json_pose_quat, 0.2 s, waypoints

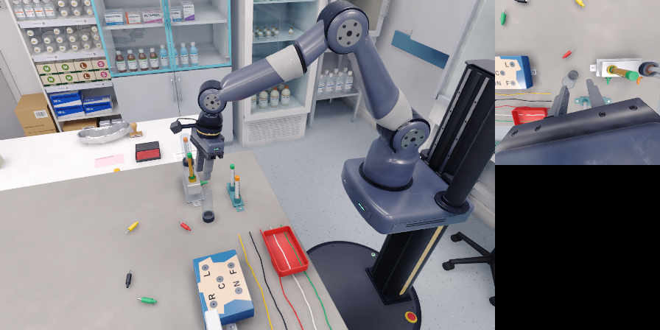R 637 -23 168, 18 8 -98, 36 -93 -1, 36. Base. Camera 648 677 730, -16 -77 -61, -98 19 1
{"arm": {"position": [0.637, -0.023, 0.168], "rotation": [0.021, -0.978, -0.183, -0.098], "gripper": 0.036}, "base": [0.000, 0.000, 0.000]}

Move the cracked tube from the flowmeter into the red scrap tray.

{"arm": {"position": [0.638, -0.059, 0.181], "rotation": [0.046, -0.956, -0.179, -0.229]}}
